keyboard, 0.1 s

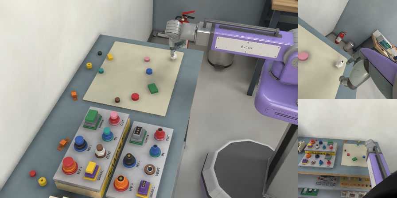R 137 985 1281, 0 100 -1, 32 0 95, 23, tips 15 18 122, 15 76 123, 6 37 87, -9 31 79, -18 32 71. Base. Camera 1086, 1 72 69, 100 -1 0

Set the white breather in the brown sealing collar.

> d2 f4 w11 e1
